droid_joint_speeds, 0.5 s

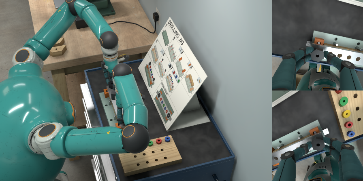R joints 124 70 -75 125 -64 90 20, 365 -133 86, 0 1 -100, -45 -89 -1, 25, tips 0 -22 145, 12 21 146, -12 20 146. L joints 130 59 -82 116 -64 86 -2, 386 74 84, 0 0 -100, 6 -100 0, 25, tips 0 22 145, 12 -18 145, -12 -21 145. Torso joints 430. Base. Camera 9 -1226 1313, 25 68 -69, 93 -36 -2

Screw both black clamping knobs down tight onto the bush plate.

[0.11, 0.02, -0.14, 0.01, 0.02, -0.07, 1.18, 0.92, 0.000, -0.002, 0.002, 0.000, 0.002, 0.000, 0.000, 0.002, 0.000, -0.16, -0.02, 0.21, 0.01, -0.08, 0.12, -1.27, 0.92, 0.000, 0.000, 0.000, 0.000, 0.000, 0.000, 0.000, 0.000, 0.000, 0.000, 0.000, 0.000, 0.000]
